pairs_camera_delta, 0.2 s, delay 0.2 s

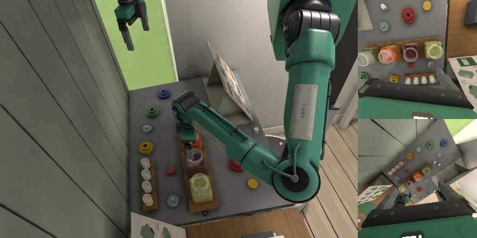R -137 -279 861, 13 64 75, 34 -74 58, 110. L 50 90 950, 13 64 75, -15 76 -63, 110. Base. Camera 1062, -13 -65 -75

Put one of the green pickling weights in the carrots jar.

R: position x=+1 y=-1 z=+0 rotation rx=+0.0 ry=-0.1 rz=+0.1 | L: position x=+1 y=-1 z=+0 | base forward=+67 left=-7 turn_left=-7.8
